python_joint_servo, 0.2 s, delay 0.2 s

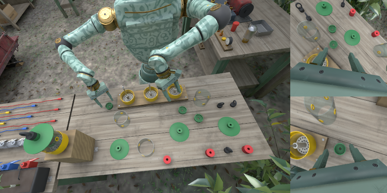R joints 70 73 -70 114 96 -75 -148, 494 -330 885, 32 19 -93, 51 -86 0, 66. L joints 119 10 -115 97 108 -101 -26, 552 75 968, 45 32 -83, 58 -82 0, 66. Torso joints 278. Base. Camera 905 -29 1581, -51 -7 -86, 8 99 -12
right.servo_j([1.223, 1.274, -1.224, 1.991, 1.675, -1.310, -2.588])
right.gripper.move(0.066)
left.servo_j([2.069, 0.170, -2.007, 1.689, 1.885, -1.763, -0.455])
left.gripper.move(0.066)
torso.move(0.278)
base.move(0.000, 0.000, 0.000)

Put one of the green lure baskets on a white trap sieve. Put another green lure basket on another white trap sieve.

right.servo_j([1.218, 1.269, -1.227, 1.987, 1.663, -1.308, -2.580])
left.servo_j([1.936, 0.257, -2.046, 1.447, 1.845, -1.703, -0.530])
